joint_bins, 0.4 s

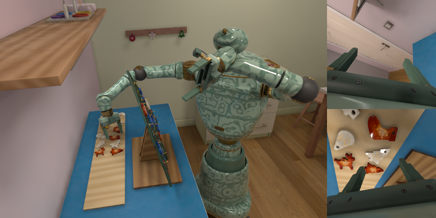R joints 95 66 -105 63 -86 83 -112, 522 -492 75, 7 33 -94, -98 21 0, 81. L joints 124 30 -80 101 66 -85 -158, 629 76 562, 97 -17 -16, -20 -29 -94, 110. Torso joints 280. Base. Camera 1218 430 862, -68 -54 -49, -60 80 -4

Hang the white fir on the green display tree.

122 126 129 121 133 123 133 188 128 128 128 128 128 128 128 255 128 128 128 128
